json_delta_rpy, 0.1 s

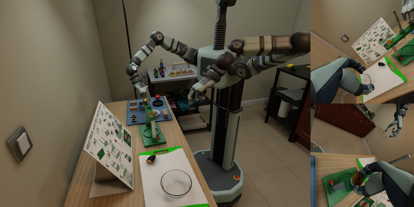R 531 -136 1051, -1 -1 -100, -11 99 -1, 25, tips 12 20 105, 20 59 106, 5 56 105, -8 34 55. L 468 234 1161, 7 -11 -99, -98 18 -9, 40, tips 13 -13 104, 19 -65 105, 5 -66 105, -9 -34 55. Base. Camera 999 756 1529, -46 -77 -45, -84 54 -7

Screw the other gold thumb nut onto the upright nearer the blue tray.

{"right": {"rotation": {"roll": -0.1, "pitch": -0.1, "yaw": -12.0}, "thumb": {"thumb_x": 0.1, "thumb_y": 1.3, "thumb_z": 0.1}, "middle": {"middle_x": 0.0, "middle_y": 1.4, "middle_z": 0.1}}}
